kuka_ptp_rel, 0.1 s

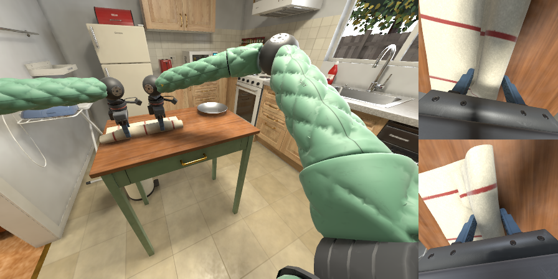R joints 118 27 -119 91 -71 71 -34, 861 -77 892, 11 0 -99, -99 -2 -11, 52. L joints 109 30 -106 91 101 -80 -30, 860 84 894, 10 0 -99, -99 -2 -10, 62. Torso joints 461. Base. Camera 145 -36 1240, 76 -35 -55, -41 -91 0

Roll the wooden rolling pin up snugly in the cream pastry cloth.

R: PTP_REL {A1 -0.46, A2 -0.28, A3 0.34, A4 -1.14, A5 1.41, A6 1.36, A7 -1.08}
R: GRIP(48.3)
L: PTP_REL {A1 -0.03, A2 0.04, A3 0.01, A4 0.12, A5 0.02, A6 -0.04, A7 0.08}
L: GRIP(47.7)
